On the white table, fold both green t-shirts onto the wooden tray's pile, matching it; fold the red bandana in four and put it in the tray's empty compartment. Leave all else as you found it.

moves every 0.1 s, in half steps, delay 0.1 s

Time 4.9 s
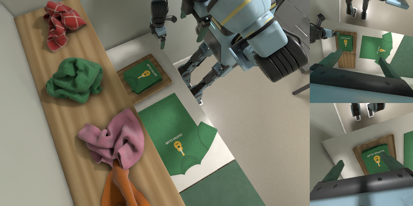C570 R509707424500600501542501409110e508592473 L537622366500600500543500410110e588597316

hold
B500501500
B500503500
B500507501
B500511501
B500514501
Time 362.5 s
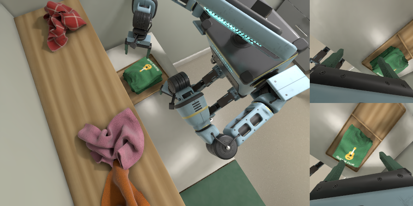C570 R480698393481597488402483513104e507651474 L527711332496600508412493546103e572676267

R500472491487526505500 L536496446496534500500
R499472493488528507500 L534496445497534501500
R499470493488528507500 L535498444497536501500
R497470492485528508500 L536498442496536498500e555478457
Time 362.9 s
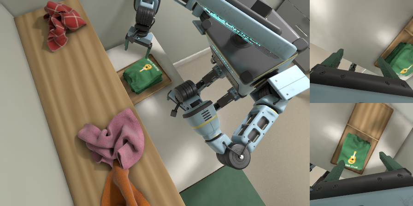C570 R480691391474595483408481534104e508650475 L534710320498600505427495568103e581674258

R495472491485528508500 L535498439496536498500e555472462
R495472491486528507500 L533498440497536501500e556484466
R497472492488528507500 L533500438497536501500
R495472491488526507500 L532498437496536500500
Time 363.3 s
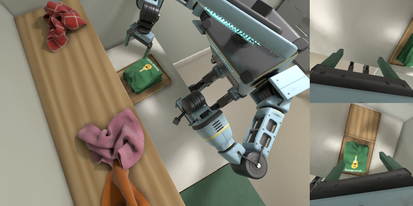C570 R479685389464591479419480555104e508648476 L542709307499600504448496585103e593670250

R495476491488526507500 L530500441496534500500
R494482493489520504500 L523500456496526498500
R497486496492514503500 L514500469498518499500
L508500484498510499500
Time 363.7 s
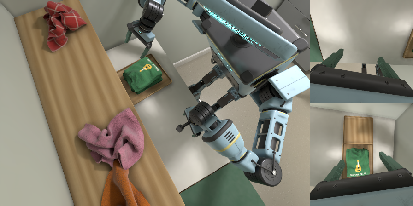C570 R478680387456587479431482571104e508646475 L548709295500600501470499595103e604671245

hold
hold
hold
R500496500 L497496501
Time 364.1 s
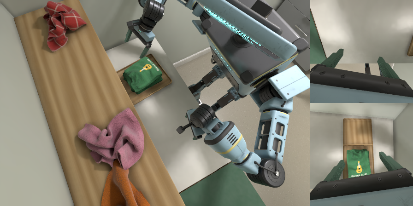C570 R478679387454586479434483573104e508645474 L549709293501600501474500597103e606671244

R500482500e494506495 L498482499499500502500e498498504
R500464500499500502500e489504490 L500464500e501490507
R500450500e491494491 L500452500499500502500e502476510
R502440501499500502500e496482489 L500444500499500502500e502466510
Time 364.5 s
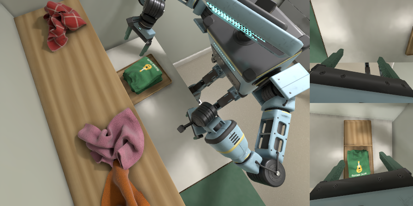C570 R478673387454586478434482573104e507646474 L549703293499600500474500597103e606670245

R502442501e498478490 L500442500e502464510
R502450501e502474492 L500450500e504464511
R500454500e505472494 L500454500e508460511
R500456500499502502500e509470495 L500456500e510458511
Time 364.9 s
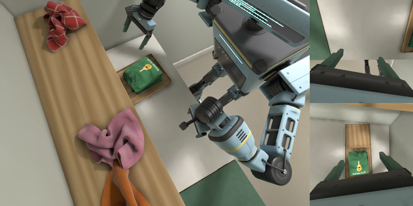C570 R479661387453586478434482573104e507641472 L549692293499600500474500597103e606662247

R500456500e511468496 L500456500499500502500e511458514
R500462500500500500500e513470495 L502462501e513460515
R498470499e513476495 L502468501501500498500e514462518
R498484499501500498500e516484494 L500482500e515468520
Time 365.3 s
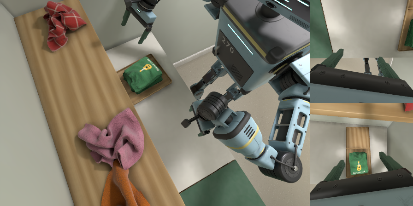C570 R478652387453585478434482573104e509635471 L549682293498600499474500597103e609653250

R496502498502500496500e511500492 L498498499502500496500e510488516
R496512498e502512492 L500508500
hold
L498496499
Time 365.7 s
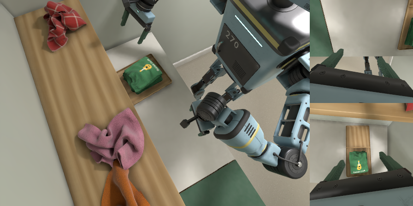C570 R478653387455587479434483573104e511634469 L549683293501600501474500597103e611649253

hold
R502496501500500500460
R496482500496504503460
R489458499490508506460
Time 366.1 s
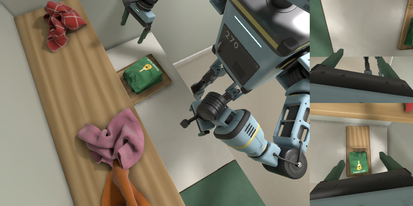C570 R478652387454586479434483573097e511634469 L549682293500600500474500597103e611650253

R478434499484512510460
R470422497481516513500
R459418494477518516500
R451422492477520516500
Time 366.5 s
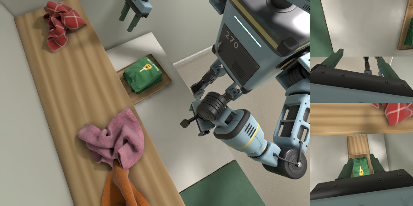C570 R473637386445579474443487581050e511631469 L549682293500600500474500597103e611650253

R437436488477518516500
R426450483478516514500
R419464480481512511500
R414472477487508509500
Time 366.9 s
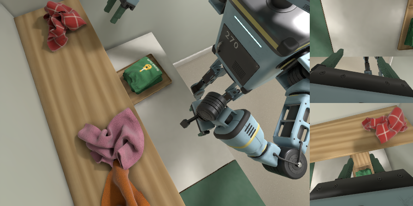C570 R458625384434569470455496589050e510628465 L549682293500600500474500597103e611649253

R413480474492504507500
R413486473495502506500
R415492473496502505500
R413498473
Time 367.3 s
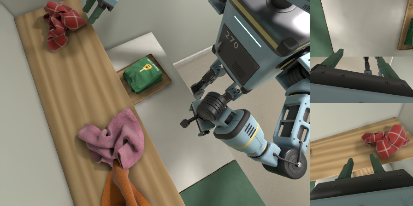C570 R440621378430564468458499591050e508627456 L549682293500600500474500597103e611649253

R416510472498500504500
R418524472
R421536476
R423544475498500504500
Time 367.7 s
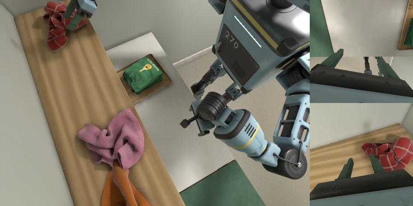C570 R422624373429563467458500591050e507626443 L549682293500600500474500597103e611649253

R439542480
R458534485
R477518492
hold
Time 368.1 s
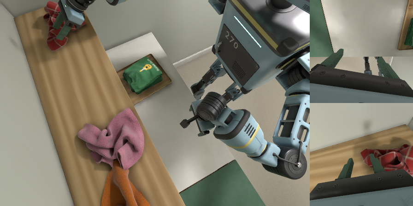C570 R410632369429562467458500591050e508626430 L549682293500600500474500597103e611649253

hold
hold
R500496500 L500506500
R500492500e492502507 L500518500501500498500e495528497
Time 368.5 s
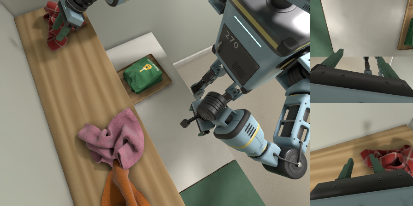C570 R410632369428562467458500591050e508626429 L549682293500600500474500597103e611649253

Re483514512 L500530500e487546494
Re477526511 L502538501501500498500e484558492
Re481522509 L498528499500500500500e485552491
R502490501e484522506 L500528500e486552493
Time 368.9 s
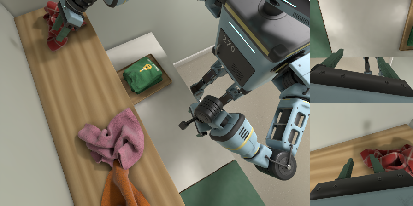C570 R410632369429562467458500591050e505629430 L549689293501600501474499597103e609658252

R502500501e486524502 L502528501e486552493
R500498500e489518499 L500520500499500502500e489542495
R498502499e493514497 L500514500499500502500e491530496
Re497506496 L498502499499500502500e494516499
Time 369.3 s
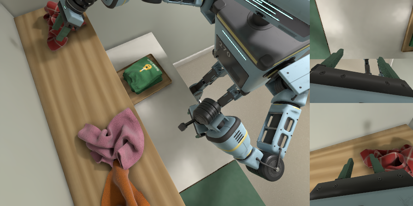C570 R410632369428562467458500591050e502634431 L549694293501600501474499597103e606669250

L500498500
hold
R500504500 L500502500500500500500
L500502500
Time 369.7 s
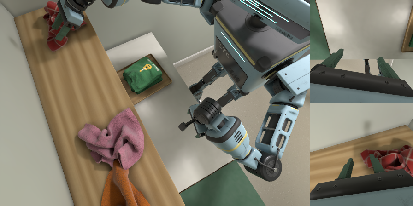C570 R410632369428561467458500591050e501634431 L549694293500600501474499597103e605670250

R500502500500500500484
R496508498
R489514495
R481522489
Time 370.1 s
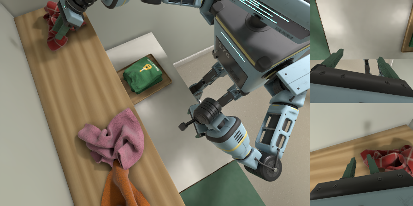C570 R409633369428561467458500591034e501635431 L549694293500600501474499597103e605670250

R476528484
R475534484
R474534485
R477528487
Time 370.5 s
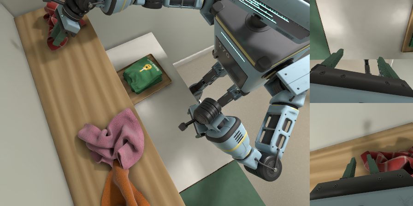C570 R404639366429562467458500591034e502635425 L549694293500600501474499597103e605671250

R485518491
R492510494
R496504498500500500500
hold
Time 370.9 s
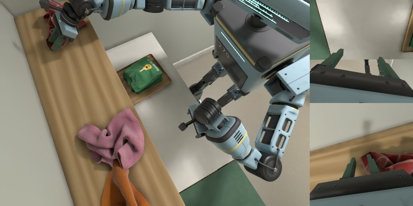C570 R401642364428562467458500591034e503635419 L549694293500600501474499597103e605671250

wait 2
R500504500
R500508500
R500512500
R500512500
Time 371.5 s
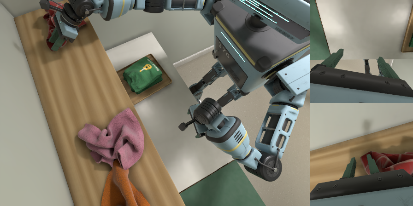C570 R401643364429562467458500591034e503635419 L549694293500600501474499597103e605671250

R500510500
R500510500
R500512500
R499512502
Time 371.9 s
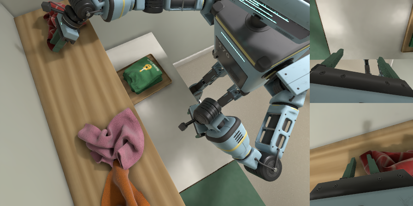C570 R401645364428562467458500591034e502637420 L549694293500600501474499597103e605671250

R500512500
R500510500
R500500500
hold
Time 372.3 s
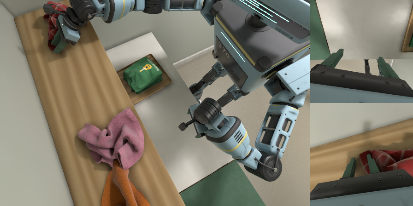C570 R401647364428561467458500591034e502639422 L549694293500600501474499597103e605670250

hold
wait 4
R500502500
R500504500
R500506500
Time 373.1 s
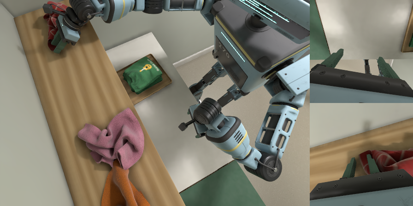C570 R401647364429562467458500591034e502639421 L549694293500600501474499597103e605671250

R500508500
hold
hold
hold
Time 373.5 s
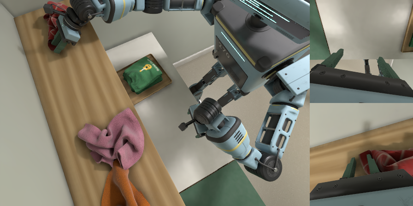C570 R401647364428561467458500591034e502639422 L549694293500600501474499597103e605671250

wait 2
R498510499501500498491
R498508499
hold
R499508497499500497491
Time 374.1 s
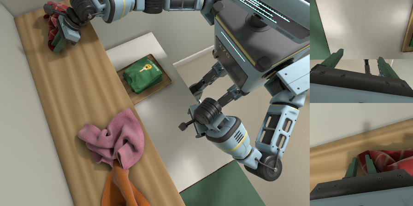C570 R401647364428561467458499591025e502639422 L549694293500600501474499597103e605671250

hold
R501508498501500498493
hold
R498508499501500498497
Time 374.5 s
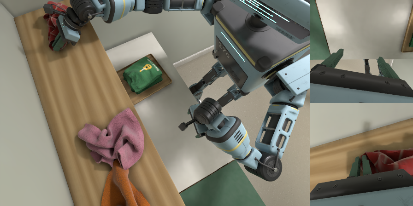C570 R401647364428561467458499591009e502639422 L549694293500600501474499597103e605671250

hold
R499508497501500498497
hold
hold
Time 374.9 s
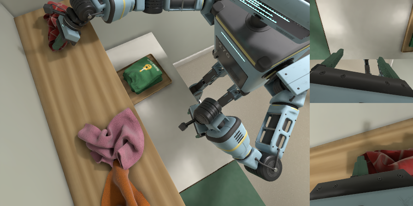C570 R401647364428561467458499591000e502639422 L549694293500600501474499597103e605671250

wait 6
R500494500
R503486499499498497500
R504474500
R505466504
R503462512
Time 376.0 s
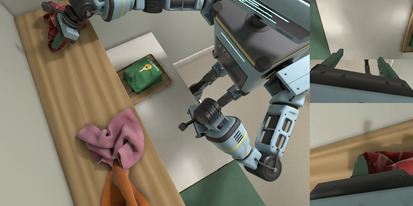C570 R402644364429562467458500591000e502637421 L549694293500600501474499597103e605671250

R499466517
R496478518
R497486512
R498494508
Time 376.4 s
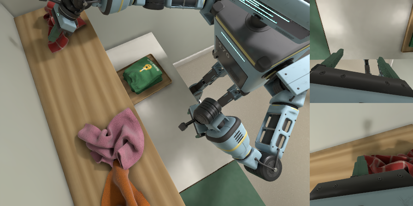C570 R402637367429562466458501591000e504632420 L549694293500600501474499597103e605670250

R499498502
hold
hold
R500500500500500500540
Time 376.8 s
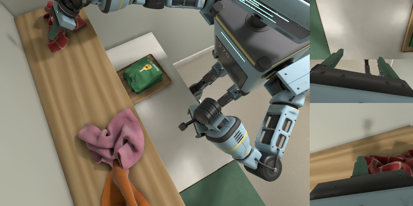C570 R401636368429562466458500591000e504631420 L549694293500600501474499597103e605671250

R500500500500500500540
R500500500500500500540
R500500500500500500540
R500500500500500500529
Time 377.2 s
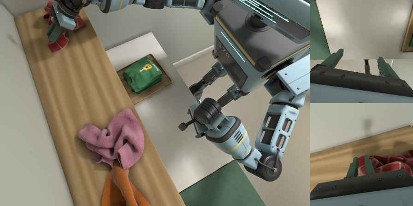C570 R401636368429562466458500591026e504631420 L549694293500600501474499597103e605671250

hold
hold
hold
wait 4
R498508499500500500508
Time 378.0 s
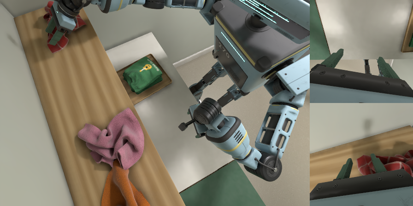C570 R401636368429562466458500591055e504631420 L549694293500600501474499597103e605671250

R496516500
R491524500
R491526500
R492524498
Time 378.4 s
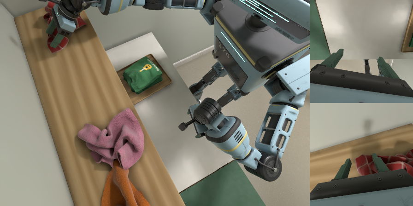C570 R400640368429562466458500591063e503633420 L549694293500600501474499597103e605671250

R493516501
hold
R500502500
hold
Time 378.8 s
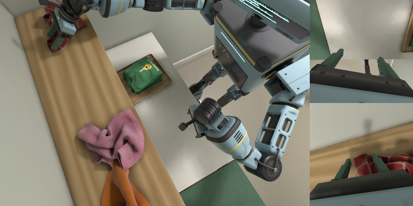C570 R399643368429562466458500591063e503634419 L549694293500600501474499597103e605671250

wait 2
R500506500
R500510500
R499512502
R500512500
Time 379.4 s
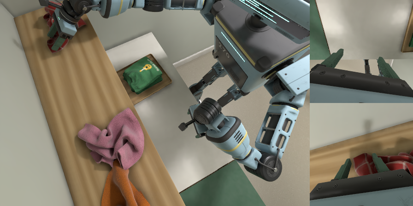C570 R399643368429562466457500591063e503635420 L549694293500600501474499597103e605671250

R500512500
R500512500
R499512502
R500512500
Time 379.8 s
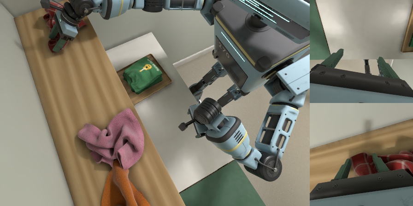C570 R399646368429562466457500591063e502637422 L549694293500600501474499597103e605671250

R500500500
hold
hold
hold
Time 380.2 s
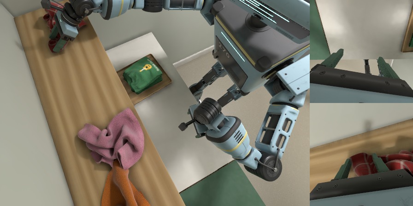C570 R399646368429562467457500591063e502638422 L549694293500600501474499597103e605671250

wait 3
R500504500
hold
R497506501
hold
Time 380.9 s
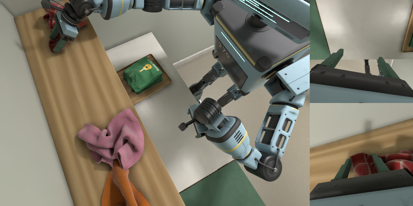C570 R399646368429562466457500590064e502638423 L549694293500600501474499597103e605671250

hold
hold
R500504500500500500491
hold
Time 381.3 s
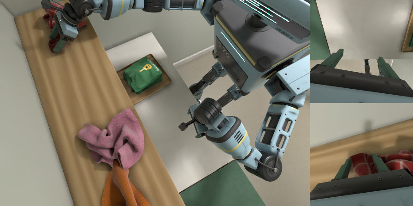C570 R399646368429561466457500590063e502638422 L549694293500600501474499597103e605671250

hold
R498504499501500498491
hold
R500504500499500497491
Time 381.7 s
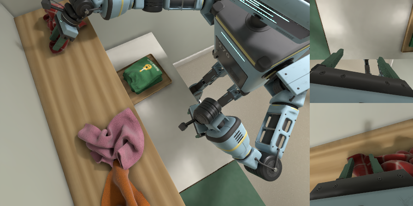C570 R399646368429562467457499591046e502638423 L549694293500600501474499597103e605671250

R500504500
R500504500500500500491
hold
R498504499500500500491
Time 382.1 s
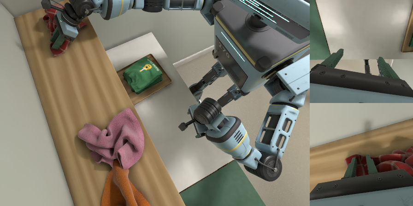C570 R399646368428562467457499591028e502638423 L549694293500600501474499597103e605671250

R498504499
R501504498499500497491
hold
R498506499500500500496
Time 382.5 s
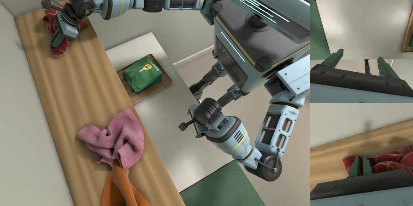C570 R399646368429562467458500591010e502638423 L549694293500600501474499597103e605671250

R498506499500500500500
R499506502501500498497
hold
hold
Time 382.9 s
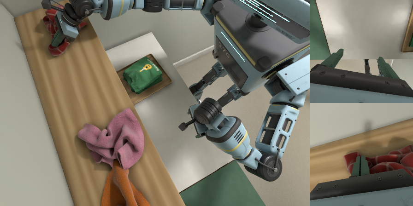C570 R399646368429562467457500590002e502638423 L549694293500600501474499597103e605671250

R497508501
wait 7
R501484503
R504464506
R510440507
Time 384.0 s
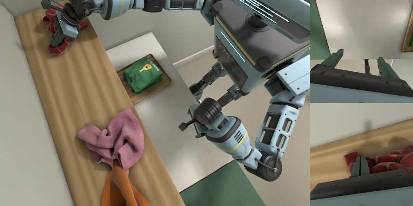C570 R399646368429562467458500591002e502637422 L549694293500600501474499597103e605671250

R515430509500502500500
R519422511499502502500
R520424509
R522426510499500502500
